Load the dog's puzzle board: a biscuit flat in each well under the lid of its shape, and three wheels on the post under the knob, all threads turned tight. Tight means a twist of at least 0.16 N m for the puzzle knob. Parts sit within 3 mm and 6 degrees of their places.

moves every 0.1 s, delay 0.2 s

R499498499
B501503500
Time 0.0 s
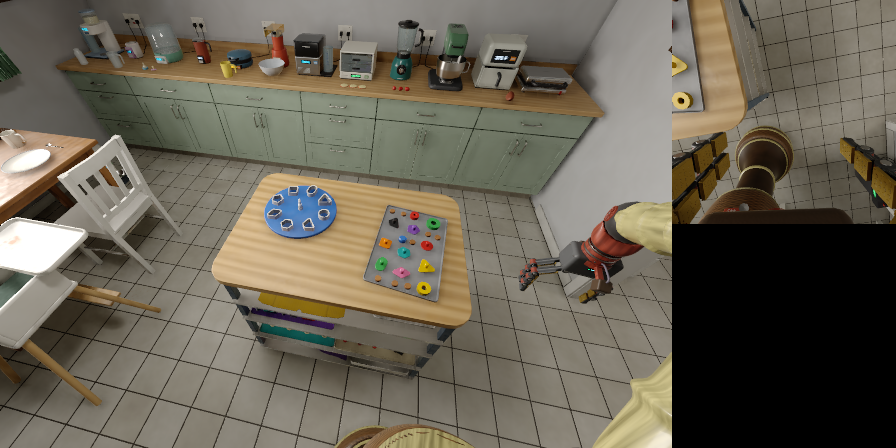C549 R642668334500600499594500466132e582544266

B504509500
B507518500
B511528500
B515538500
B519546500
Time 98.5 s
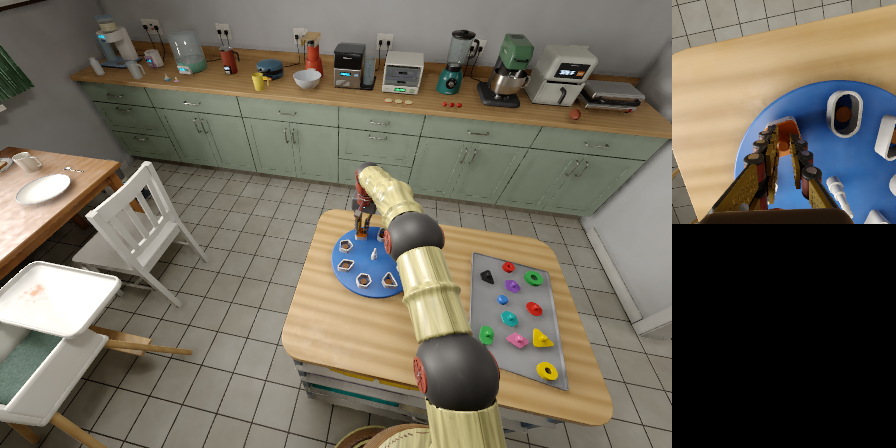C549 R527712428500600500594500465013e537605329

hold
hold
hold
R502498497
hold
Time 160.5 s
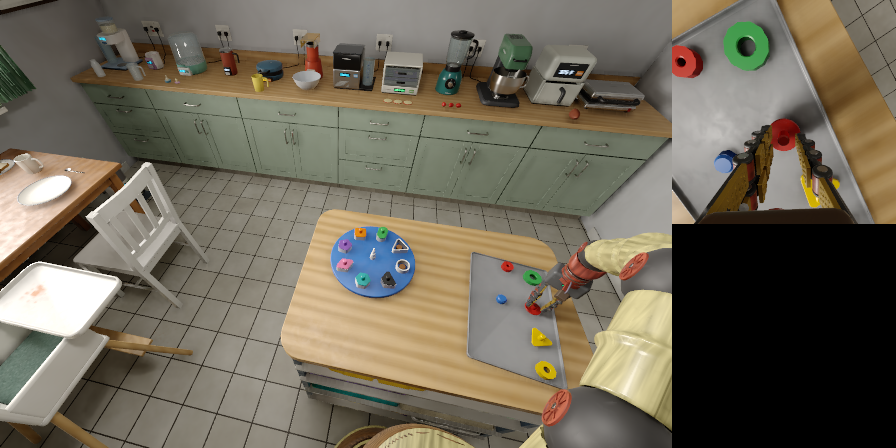C549 R668717349500600500572500431030e610581290

hold
R499498499
hold
hold
R499498500500500500494
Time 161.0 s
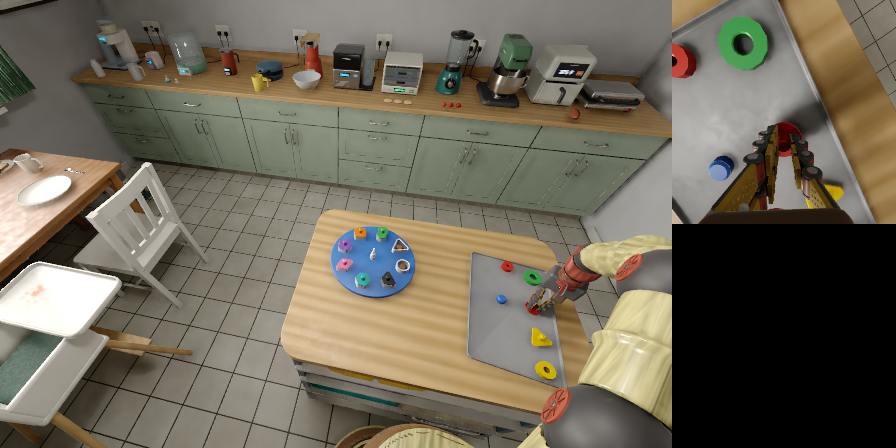C549 R668720349500600500572500431014e610583290

hold
hold
R498498499
hold
hold
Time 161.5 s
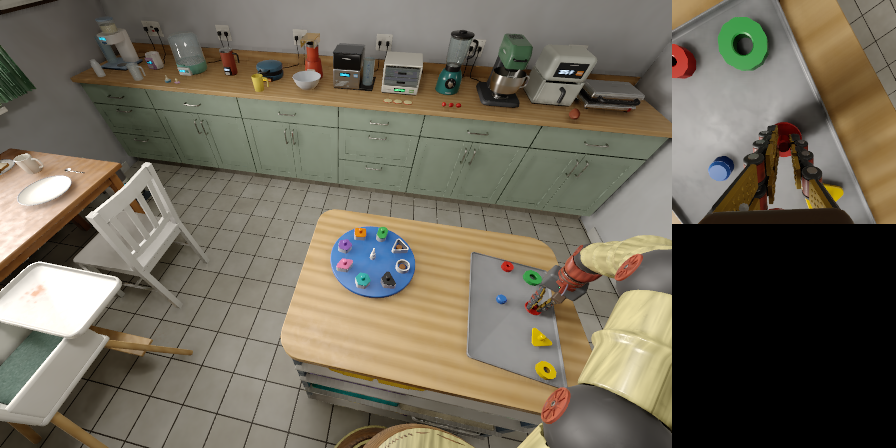C549 R668720349500600500572500431014e611583290

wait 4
R498490499
R497480499
R491465502
R481457505500499500500
R467460511500497500500
R454470516500495501500
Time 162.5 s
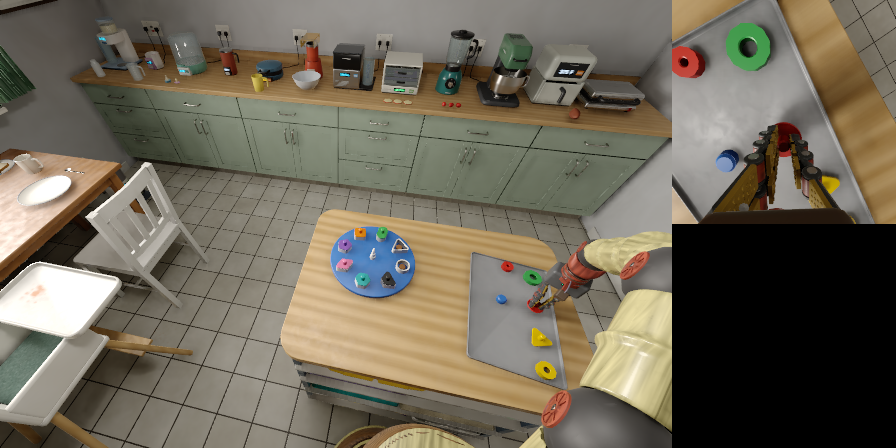C549 R666713349500600500572500431014e608578288

R446484519499495501500
R444492521499495501500
R443498520500495501500
R443498520501495500500
R442498519500495500500
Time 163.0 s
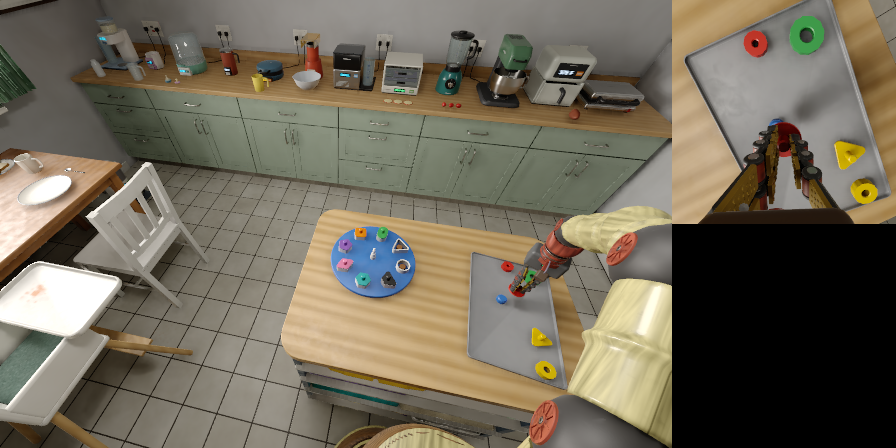C549 R645701357500600500577499436014e595568289

R443497520500495501500
R443498520500495501500
R444499520501495501500
R444499520501494501500
R444498519500494501500
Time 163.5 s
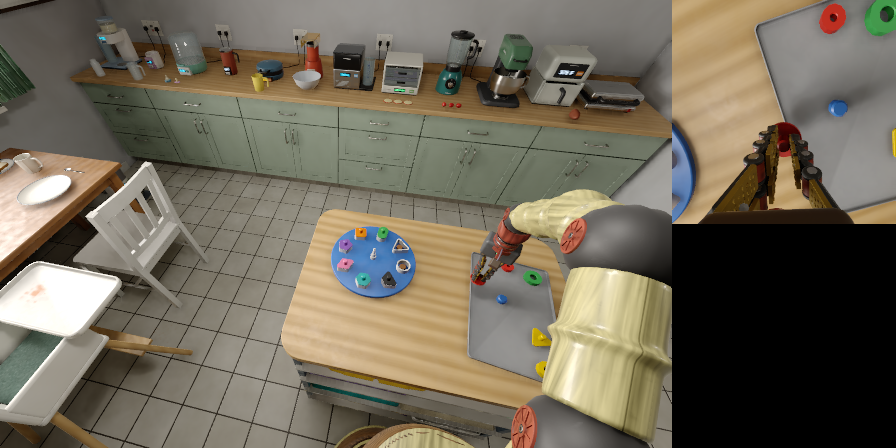C549 R617701368501600500582499443014e581565294

R444498519500495501500
R444498520500495501500
R445499520501495501500
R446501520501495501500
R448505518501495501500
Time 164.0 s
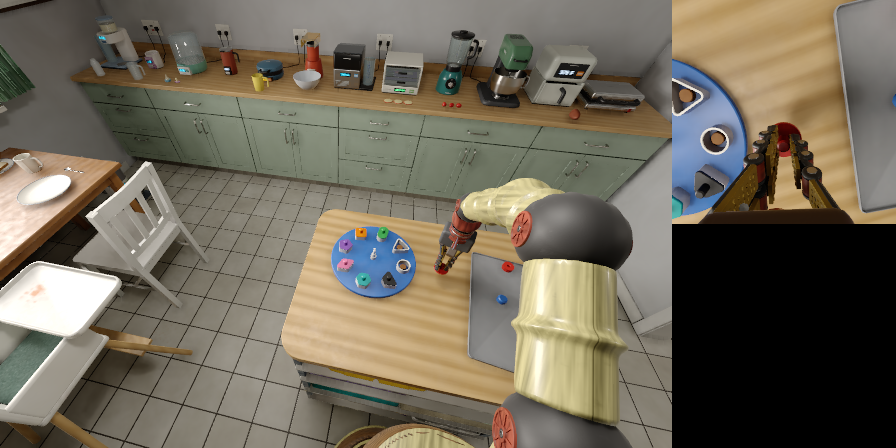C549 R589701379501600500587499451014e567565299

R453510516500495501500
R468513511
R483514505
R495508501
hold
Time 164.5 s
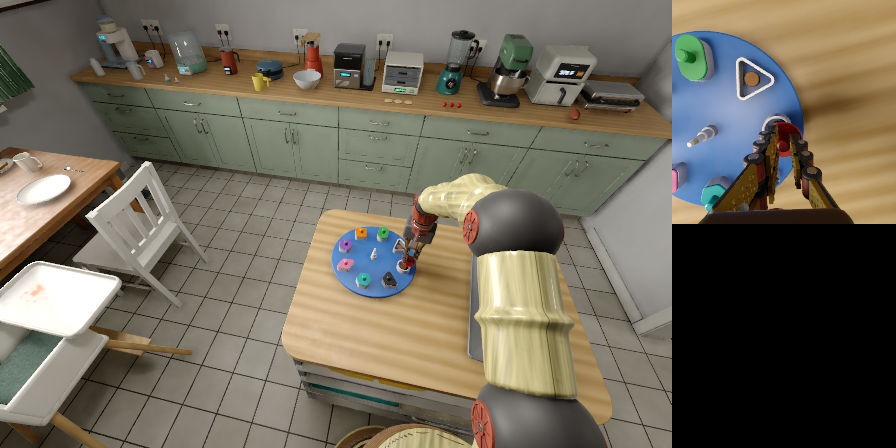C549 R565705388501600499591499458014e557569305

hold
hold
hold
hold
hold
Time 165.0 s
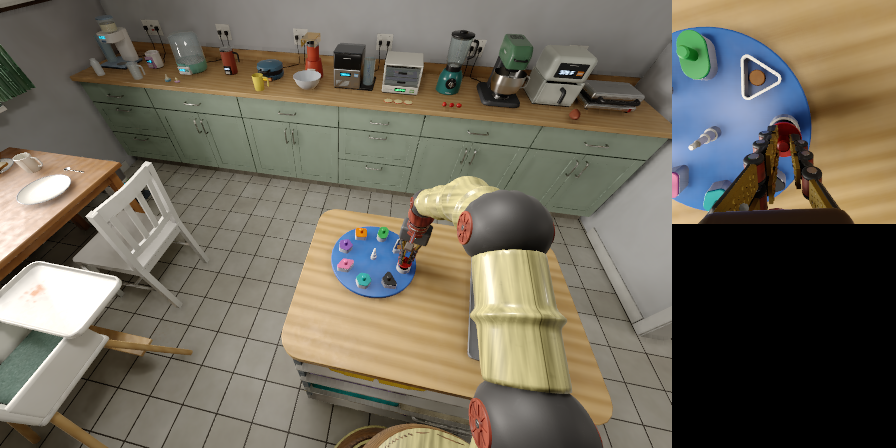C549 R563707388500600500591500458014e556571306

R503498498
hold
hold
hold
R500499499
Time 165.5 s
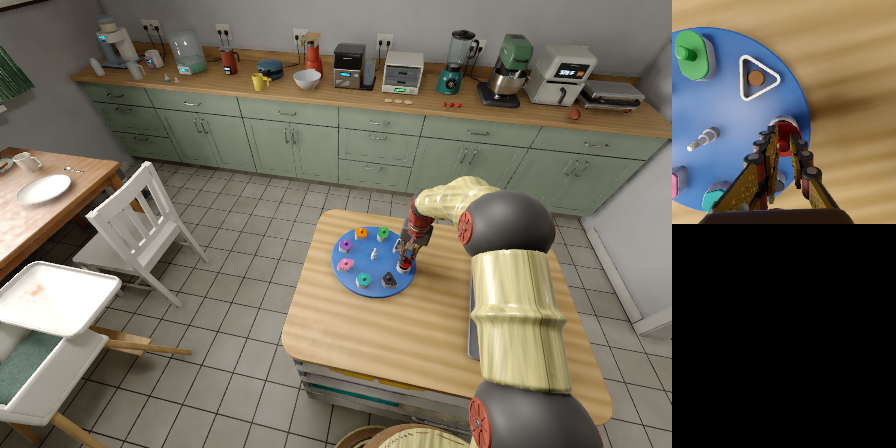C549 R564707388500600500591500458014e556571306

hold
R500500499
R500503499
R500506499500499500500
R500509499
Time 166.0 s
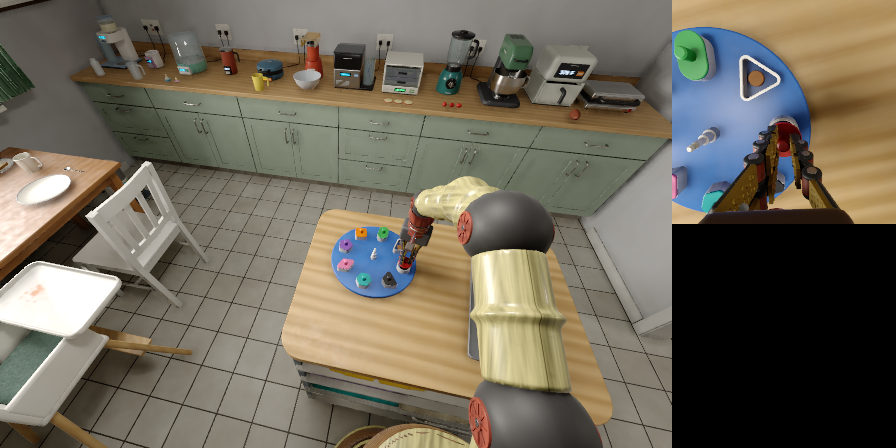C549 R564708388500600500591500458014e556571306

R500508500
R500508499
R501504498
R501502498
R501501498
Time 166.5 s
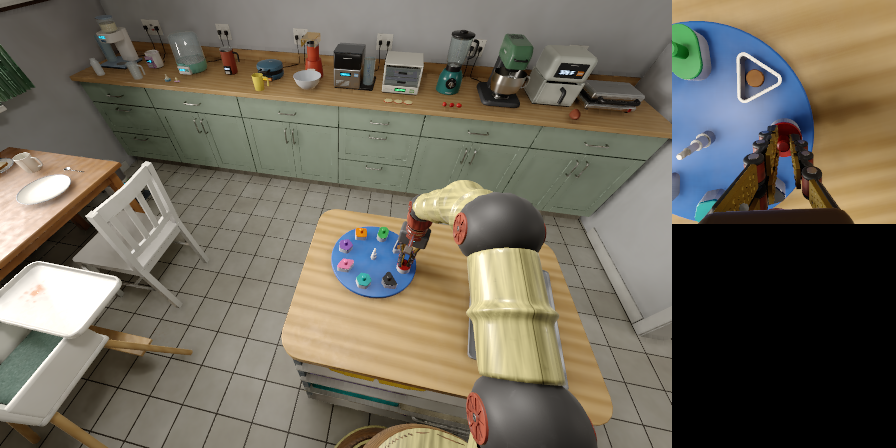C549 R564712389500600500591500459014e556574308

hold
Re500501506
hold
hold
R501501498500500500516
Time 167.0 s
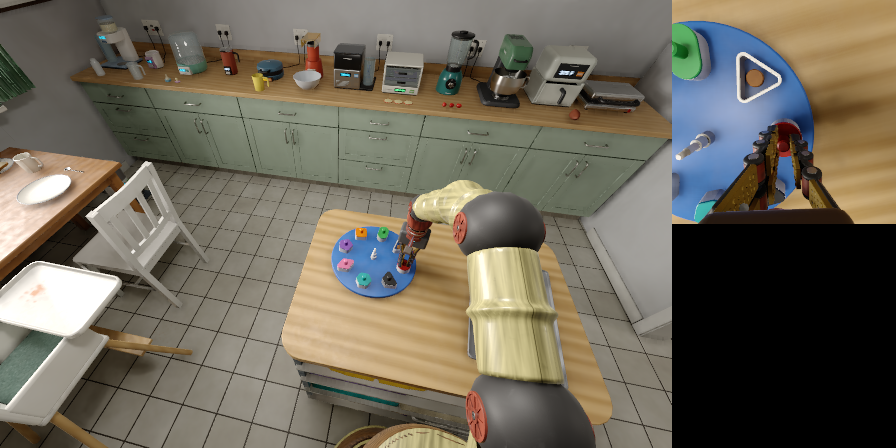C549 R564712389500600500591500459014e556574309

hold
hold
hold
hold
hold
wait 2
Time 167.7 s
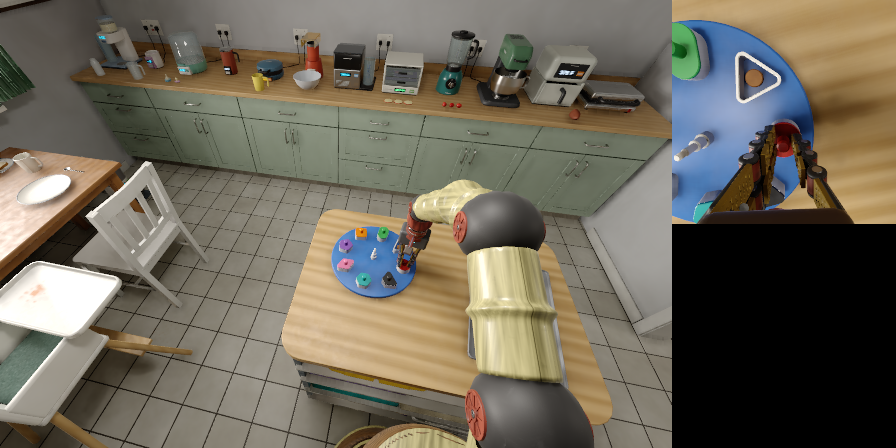C549 R564713389500600500591500459025e556574309

hold
hold
R500492498
R501485497
R506479495501501500500
R513480490501502500500
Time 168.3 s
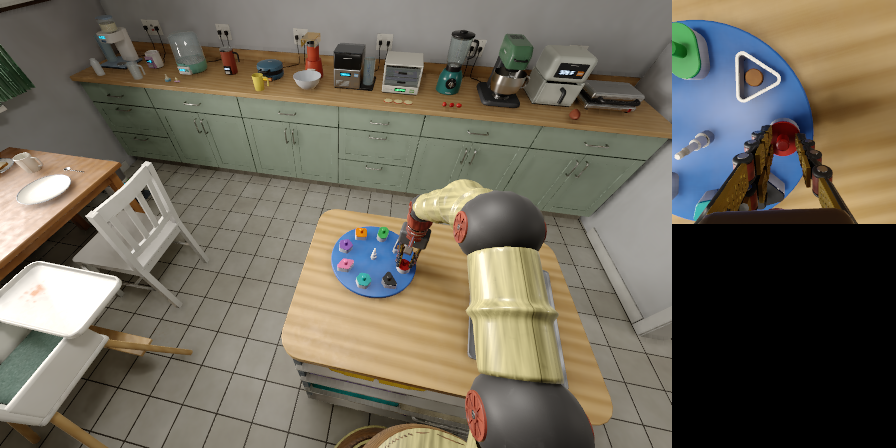C549 R564712388500600500591500459030e556573309

R527484481500503500500
R539489474500504500500
R548494468499505500500
R549497467499506500500
R549498468500505500500
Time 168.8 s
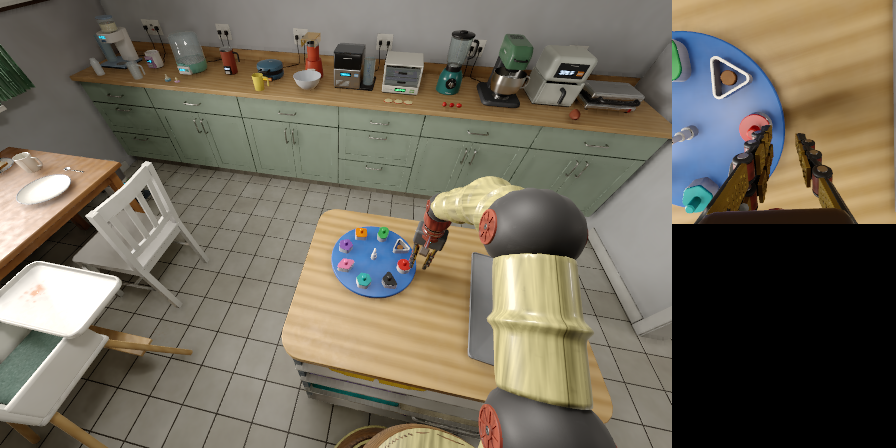C549 R576704381500600501589500454030e561566302

R548498468500505500500
R548498467500505499500
R549498467500506499500
R549499467499506499500
R549498467499505499500
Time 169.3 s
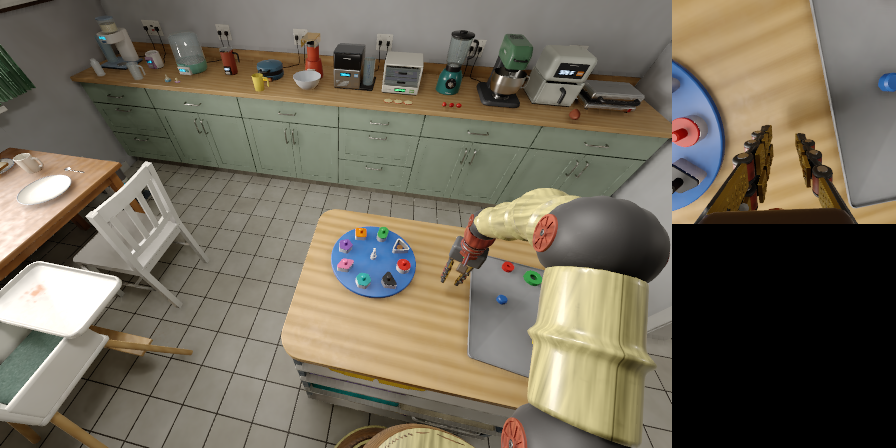C549 R599704365500600501584501446030e572562293

R549499467499505499500
R549499467500505500500
R549499468500505500500
R549498468500505499500
R548498468499506499500
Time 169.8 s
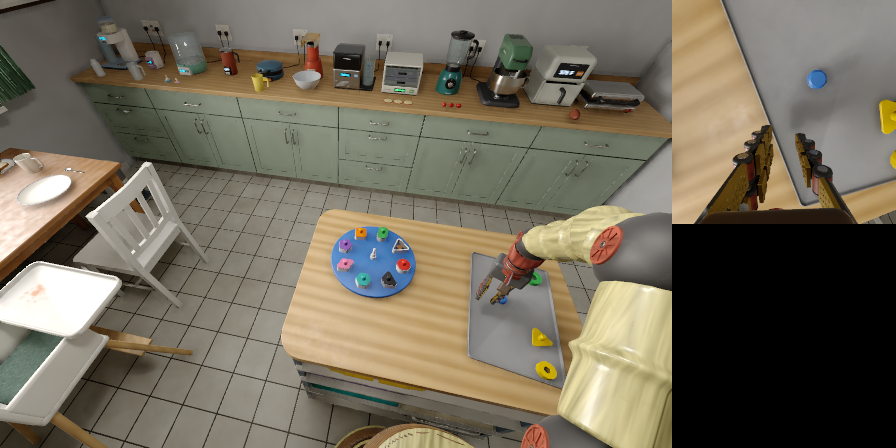C549 R624704349499600501579501439030e584560286

R548499468499506499500
R548500468499505499500
R547502468500505499500
R543508469500505499500
R538514473500505499500
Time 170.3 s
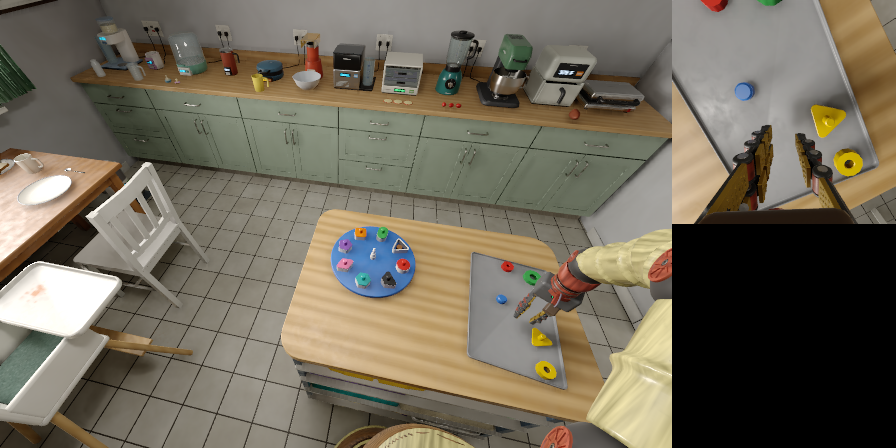C549 R648705333499600501573501431030e595561278

R525517483
R511516492499501499500
R501509498
hold
hold
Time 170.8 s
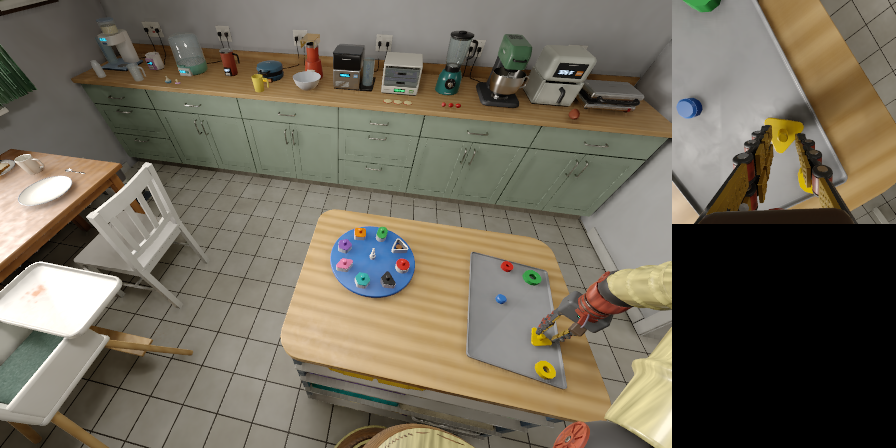C549 R661712324499600500569501428030e605567276

R499497499
hold
hold
hold
R497498500
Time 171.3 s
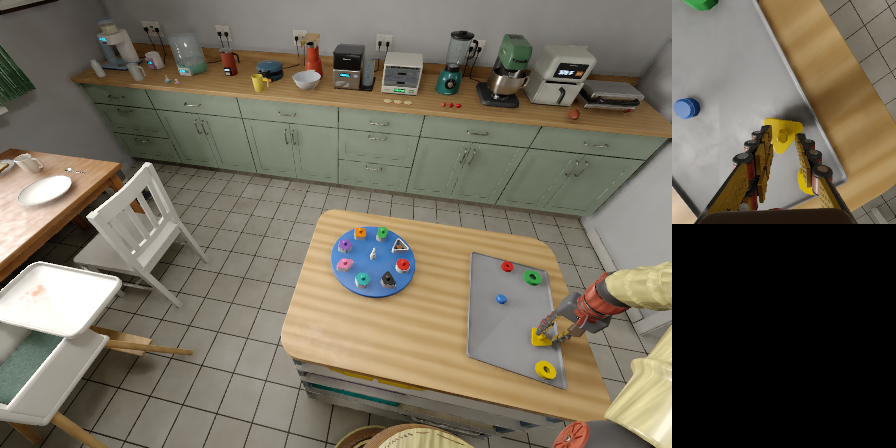C549 R662712323500600500569500428030e606567276

R497498500
hold
hold
R498501500
R497505500
R497511499
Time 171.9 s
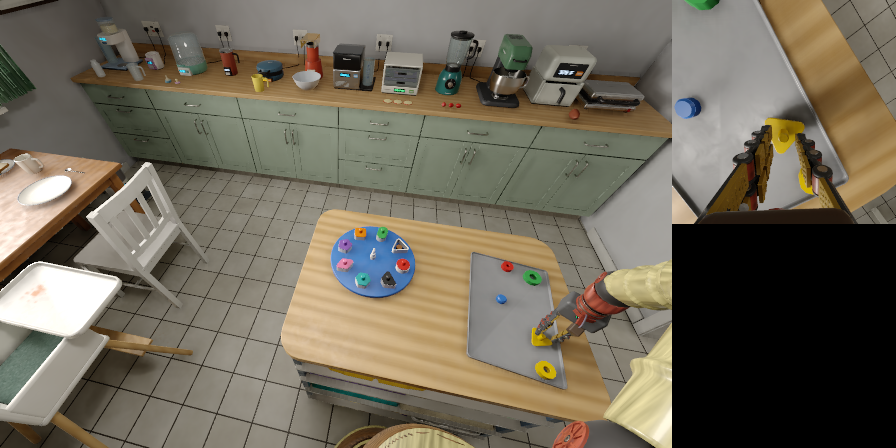C549 R661712324500600500569500428030e606567276

R498515499500500500479
R499514499
R499509499
R499502500
hold
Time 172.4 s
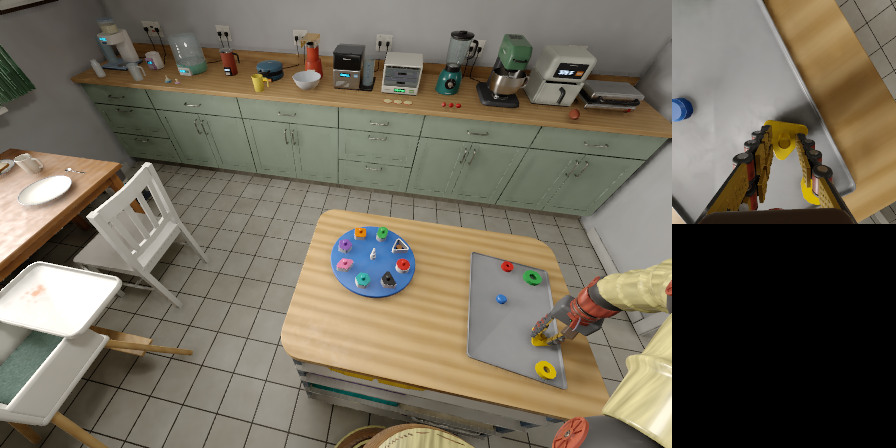C549 R661718324500600500569500428030e608571278

hold
hold
R499499499
hold
R499499499500500500494
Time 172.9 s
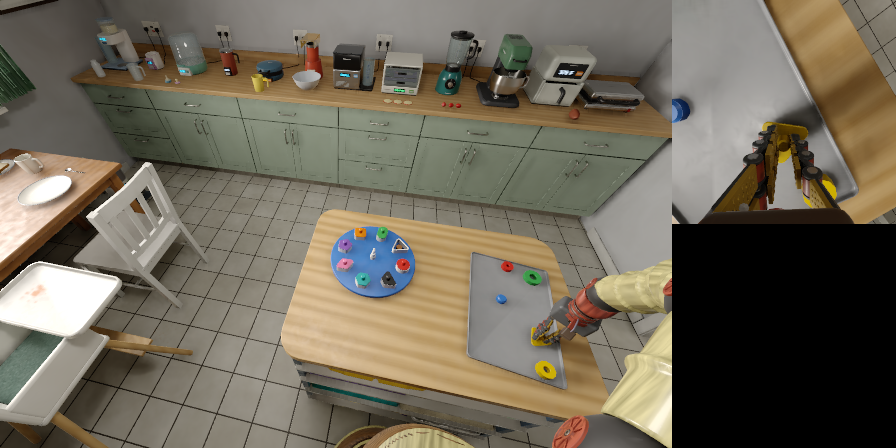C549 R661720324500600500569500428014e608571278

hold
hold
R499491499
R498482500
R493467504
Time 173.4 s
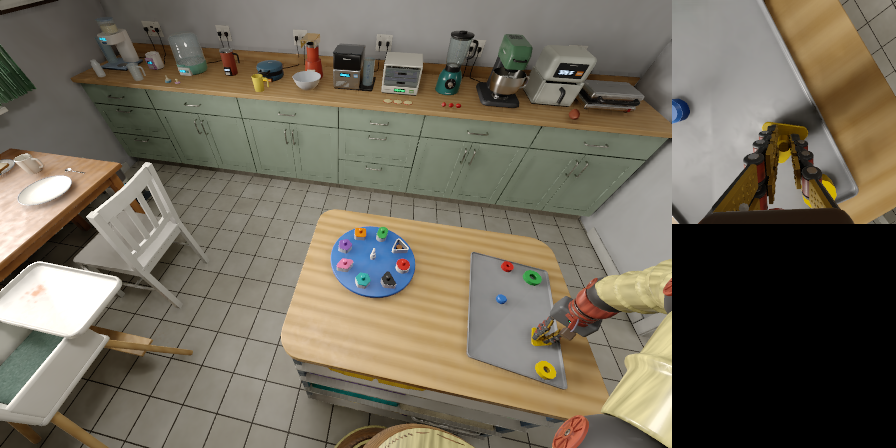C549 R661720324500600500569500428014e608571278

R485459510
R475460521
R465469529500501500500
R458482535
R457490538
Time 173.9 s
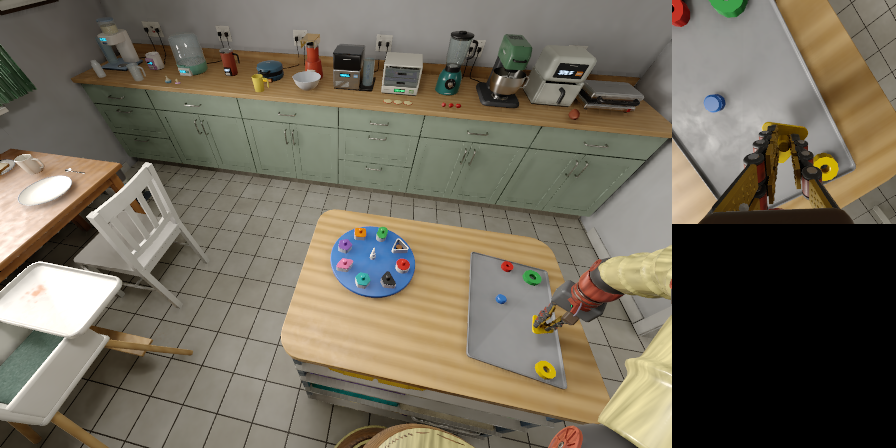C549 R654704330500600500569500427014e600563276

R456496538
R456498537
R455498537
R455498537
R456498538
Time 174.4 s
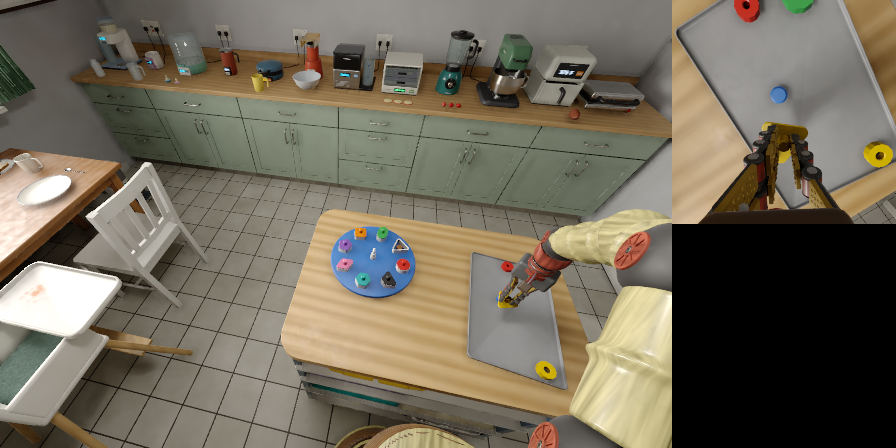C549 R633701348501600500568499427014e589560283

R456499538501501501500
R456499538
R456499537
R457497537
R457498537
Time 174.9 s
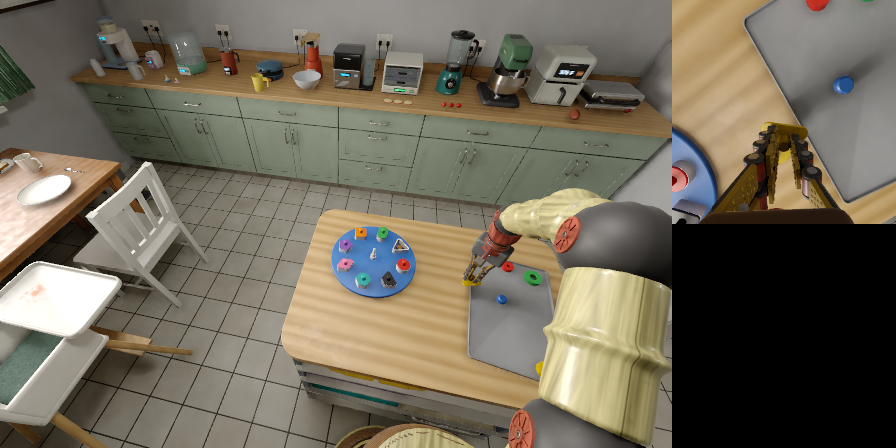C549 R611701368501600500568499426014e579563293

R457498537
R456499537
R457498537
R457498537501501501500
R458499536
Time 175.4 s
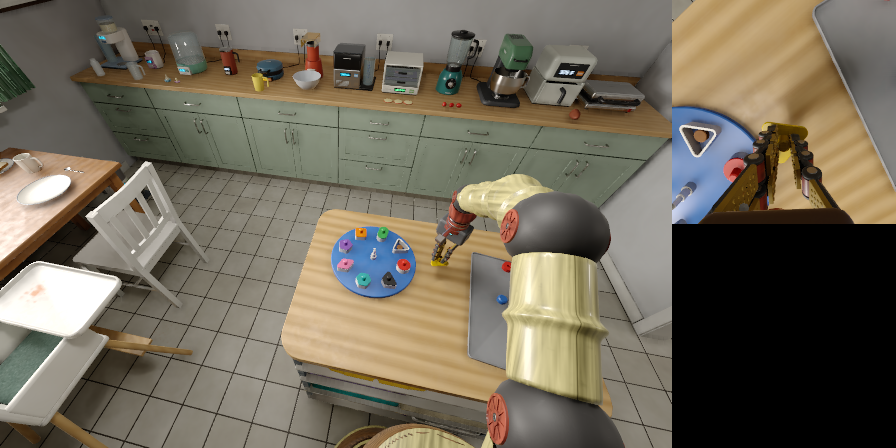C549 R589701388501600500568499426014e569569303

R458501536
R460505535
R464510531
R476513520
R488513510
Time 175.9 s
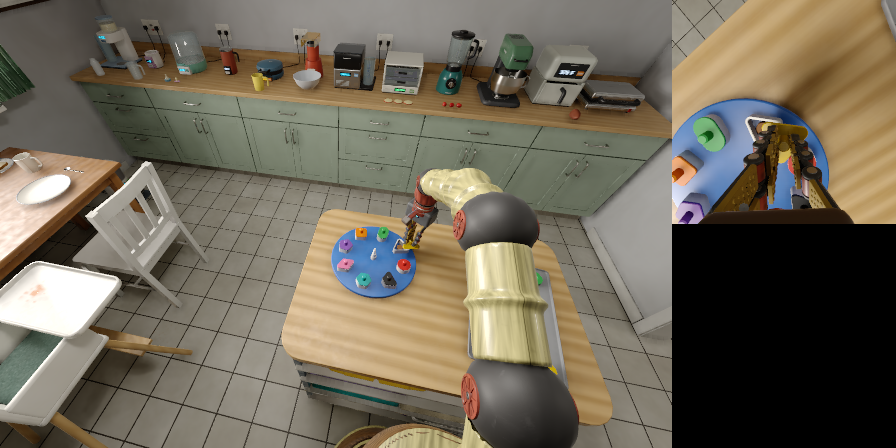C549 R569702406500600500567499426014e559579314

R497507502
hold
hold
hold
hold
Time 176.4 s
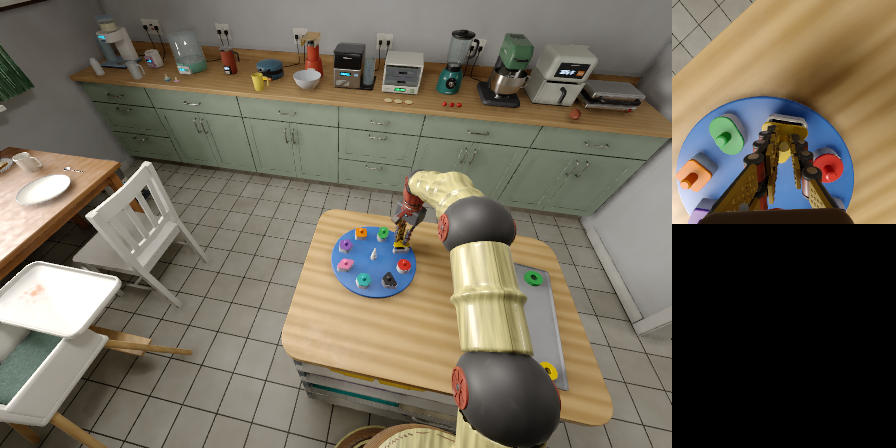C549 R564707411500600500567500426014e556585318

hold
R501498498
R502498497
R503498497
hold
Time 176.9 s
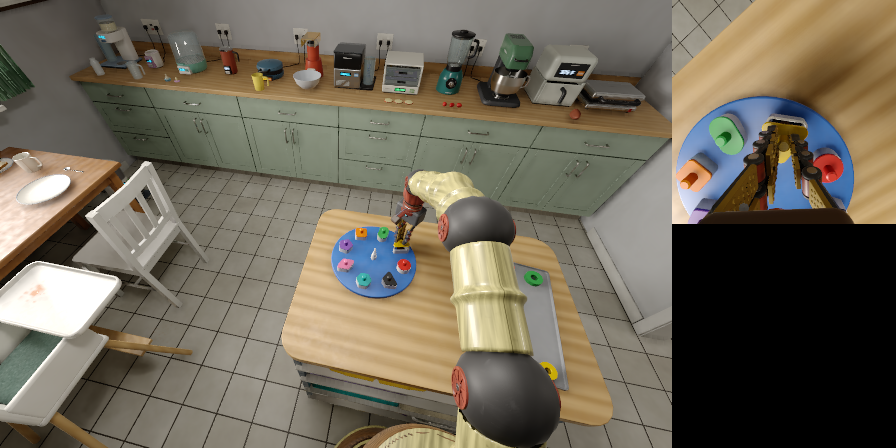C549 R564707411500600500567500426014e556585318

hold
hold
R501501498500501500500
R501505498
R501508498
R501509499
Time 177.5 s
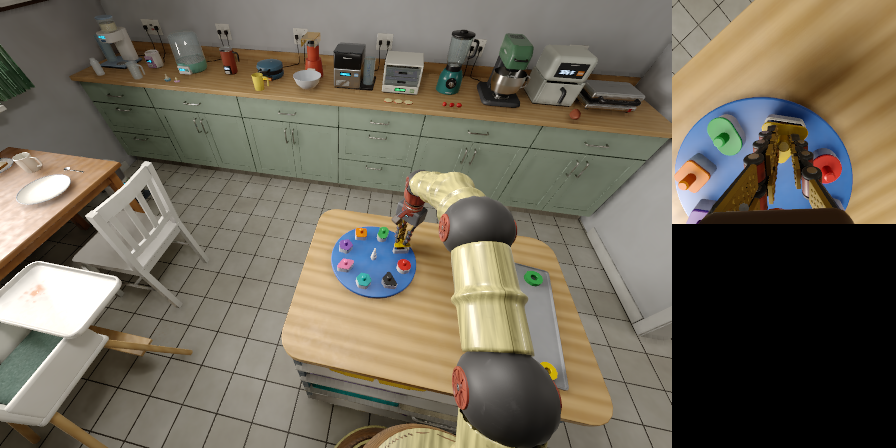C549 R564707411500600500567500426014e556585318

R501508499
R501506498
R500502498
R500500498
hold
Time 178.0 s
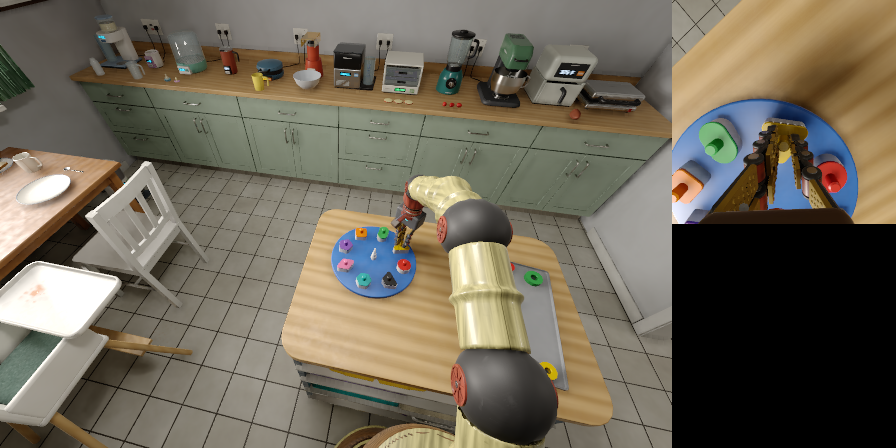C549 R564712410500600500566500425014e556588319

hold
R501500498500500500516
hold
hold
hold
hold
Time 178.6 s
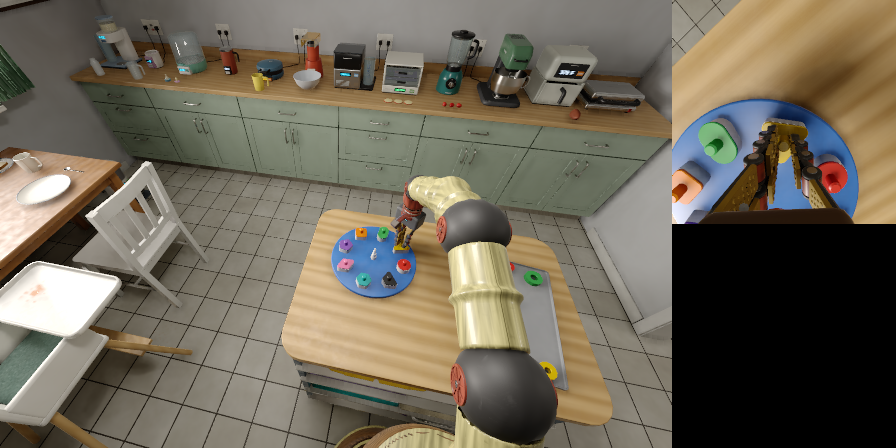C549 R564712411500600500566500425015e556588320

hold
hold
hold
R500491498500500500540
R501484498
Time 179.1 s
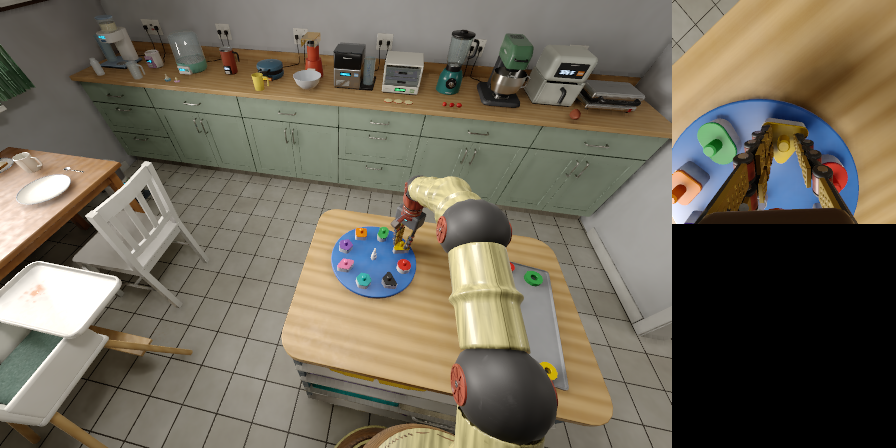C549 R565713411500600500566500425029e557588320

R508478497
R517479494
R534484489500499500500
R547489486
R556495483500499500500
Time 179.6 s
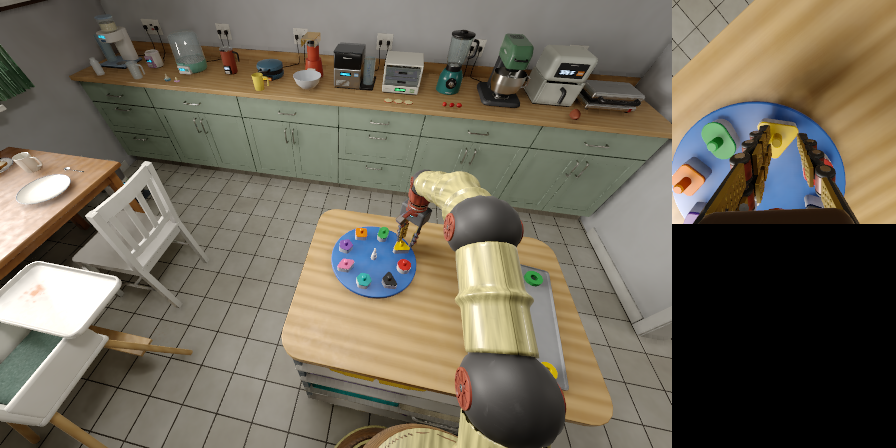C549 R569705409500600500566500425038e558584317

R558497484500499500500
R558498483500498500500
R557499482
R557498483500499499500
R557498483500499499500
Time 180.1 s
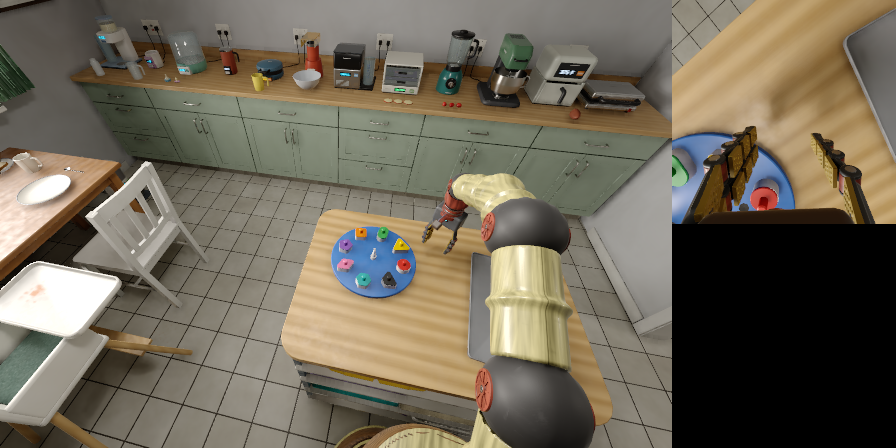C549 R596704402499600501568501427070e571581313

R558498483500498499500
R558499482
R558498483500499499500
R558497484500499499500
R557498483500498499500
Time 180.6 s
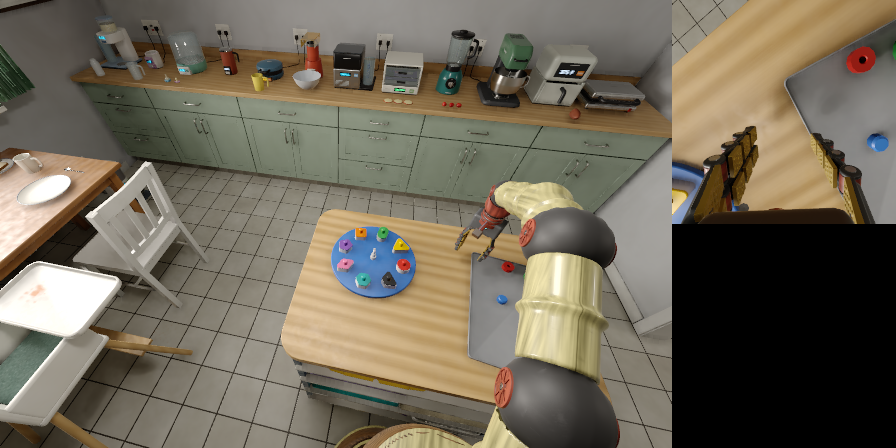C549 R625704393500600500570501429070e585582309

R557499483
R557499483500499500500
R557498484500499500500
R557499483500498499500
R555502483
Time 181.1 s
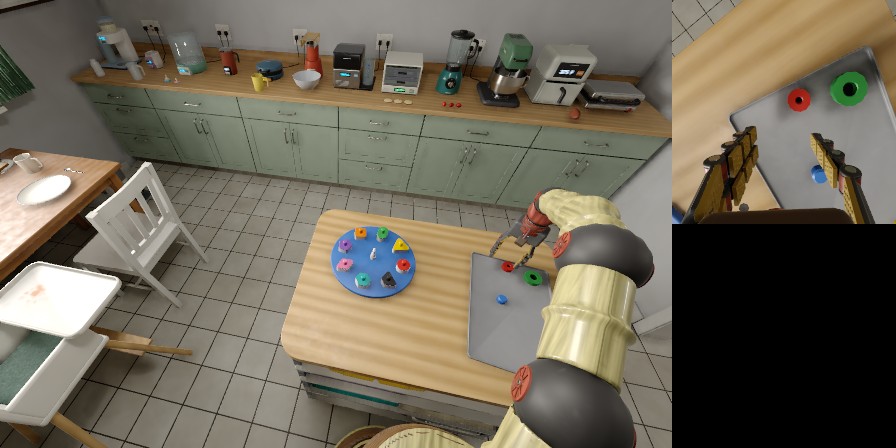C549 R654704385499600500572501430070e599588306

R552507484500499499500
R546514486500499499500
R530517491
R514515495
R502507498
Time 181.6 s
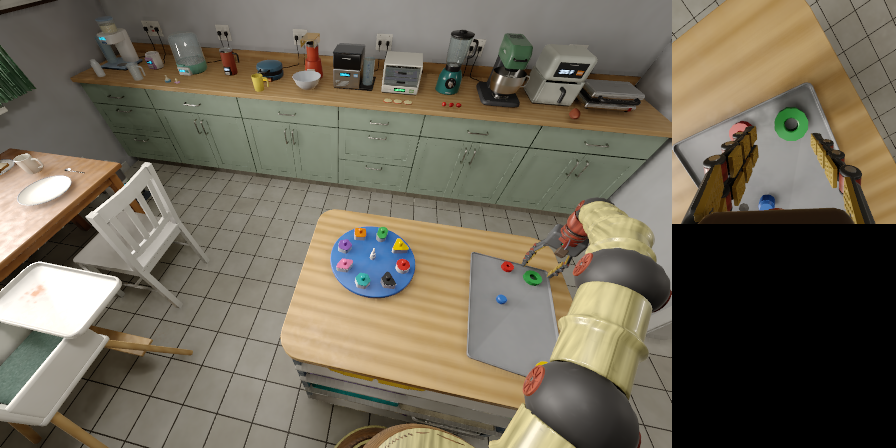C549 R680709378499600500574501432070e614600303

R498501499
hold
hold
hold
hold
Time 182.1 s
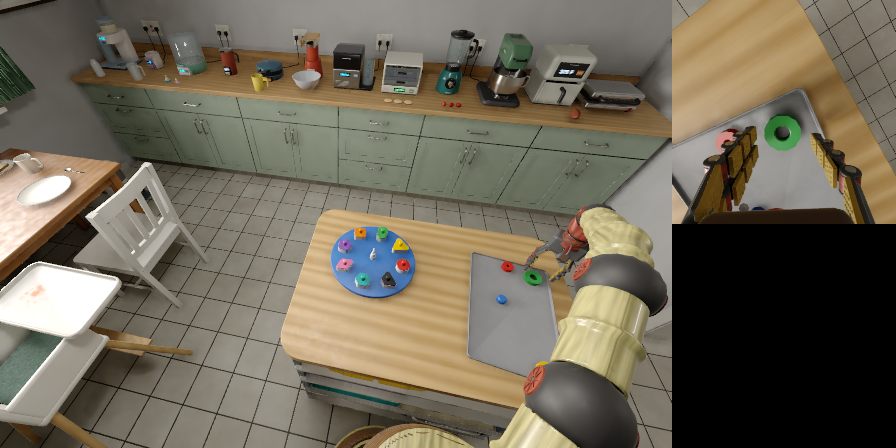C549 R682712377500600500574500432070e616604303

hold
R496497499
hold
hold
hold
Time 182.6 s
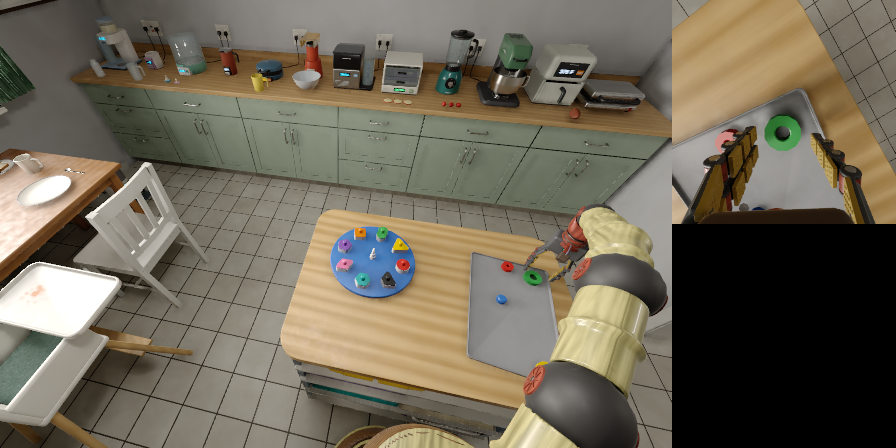C549 R681712377500600500574500432070e616604303

R498502500
R498507500
R498515500
R499519499500500500480
R498518499
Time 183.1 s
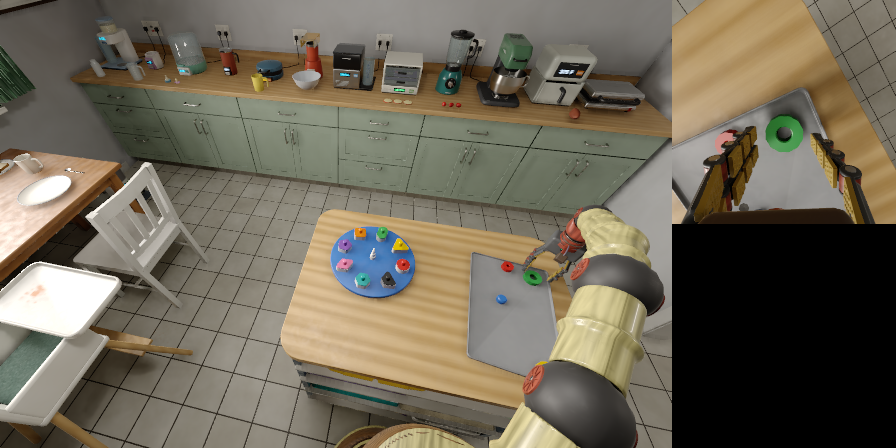C549 R681714378500600500574500432070e616605303

R499511499
R498504499
hold
hold
hold
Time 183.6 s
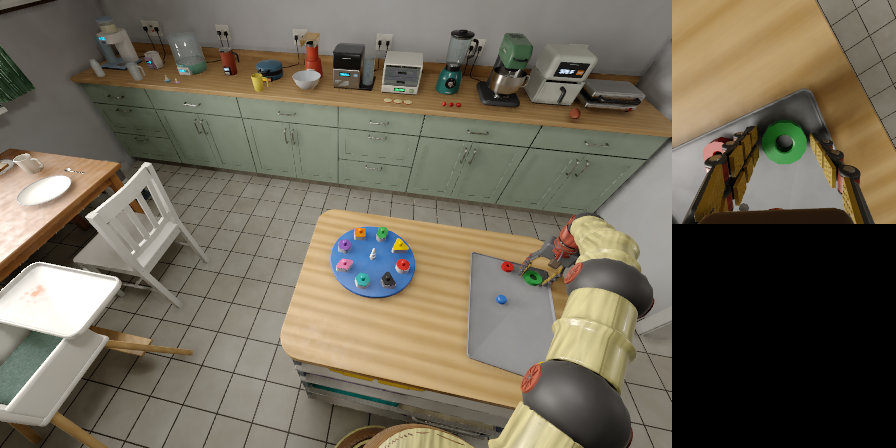C549 R681722378500600500574500432065e617610304

hold
hold
R499499498500500500491
hold
hold
R498499499
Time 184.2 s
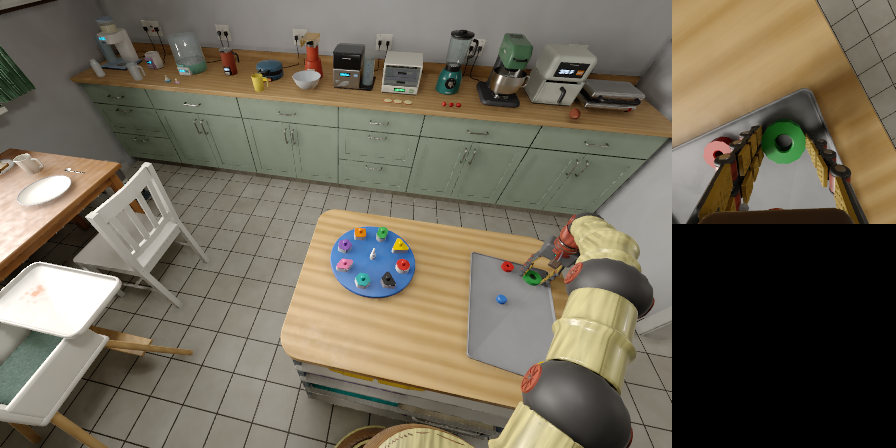C549 R681721378500600500574500432056e617609304

R498497499
R498492499
R497483499
R494467500
R489456500500499500500
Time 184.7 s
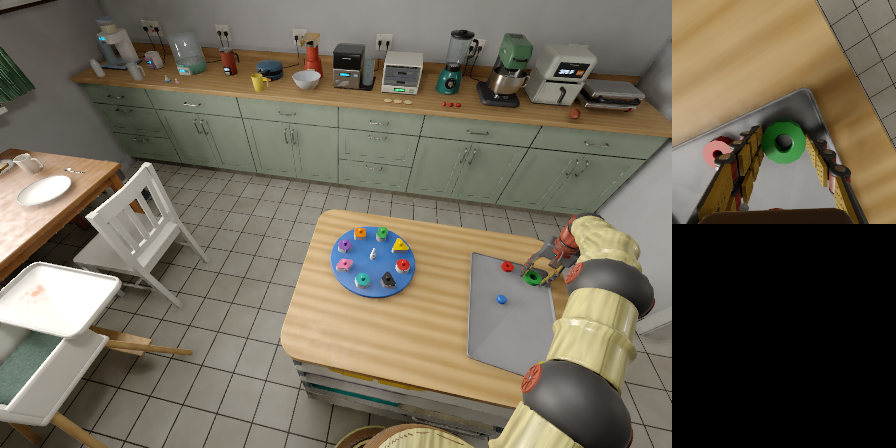C549 R681721377500600500574500432055e617609304

R479452502500498500500
R466457503500497500500
R455469506499497500500
R447480507499496500500
R444491507499496501500
